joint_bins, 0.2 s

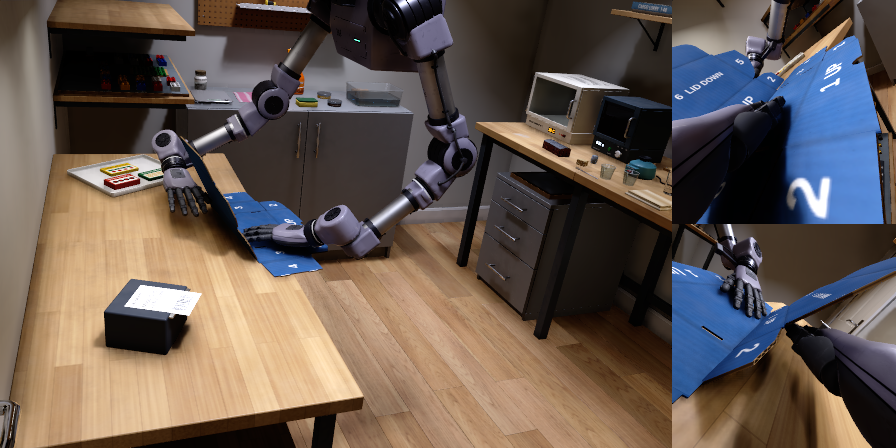R joints 22 5 38 -119 84 60, 443 -78 818, -5 34 -94, -11 93 35, 29, tips 52 105 74, 30 143 97, 5 154 101, -20 144 97, -44 120 88. L joints -32 2 83 -94 38 66, 247 99 775, 24 -24 -94, -64 70 -34, 29, tips 55 -104 74, 30 -143 97, 5 -154 102, -20 -144 98, -44 -123 85. Torso joints 661. Base. Camera 652 1407 1485, -36 -84 -40, -93 34 11

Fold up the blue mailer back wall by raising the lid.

127 130 129 135 121 132 83 129 128 128 128 128 128 128 128 128 128 128 128 128 128 128 132 130 128 121 134 134 37 128 128 128 128 128 128 128 128 128 128 127 127 128 128 128 128 128 128 128
